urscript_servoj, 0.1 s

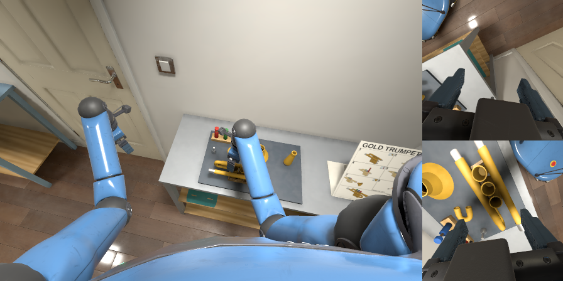R joints -6 4 108 0 -110 136, 455 -177 182, 2 0 -100, -77 64 -2, 94. L joints 8 24 94 2 -112 116, 575 276 252, 9 -2 -100, 84 54 6, 94. Torso joints 817. Base. Camera 100 -8 929, 53 -9 -84, -16 -99 0
servoj([-0.0984, 0.0688, 1.8806, 0.0001, -1.9239, 2.3662]) # right
rq_move(0) # right
servoj([0.1335, 0.4114, 1.6334, 0.0350, -1.9575, 2.0186]) # left
rq_move(0) # left
set_torso([0.817])
set_base([0.000, 0.000, 0.0000])

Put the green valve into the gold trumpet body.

servoj([-0.0968, 0.0684, 1.8800, 0.0005, -1.9231, 2.3647]) # right
servoj([0.1321, 0.4112, 1.6337, 0.0346, -1.9576, 2.0197]) # left
set_base([0.000, 0.000, 0.0001])
